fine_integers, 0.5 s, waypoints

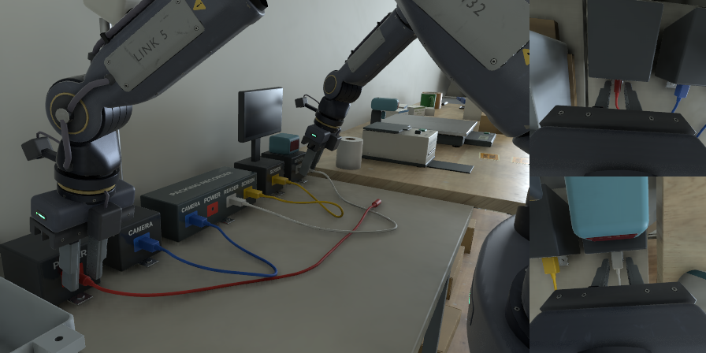R 603 -330 37, 35 0 -94, 0 -100 0, 30. L 609 320 42, 21 0 -98, -1 -100 0, 24. Base. Camera 163 616 322, 49 -82 -29, -85 -52 2
60279,-32974,3721,-30924,54,-5524,2982,60931,32031,4222,31231,-135,3383,2401,0,0,0

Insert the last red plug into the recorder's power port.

56888,-32520,7086,-30889,1807,-5049,2982,58273,31957,8598,31201,-136,3319,3301,16,2,5
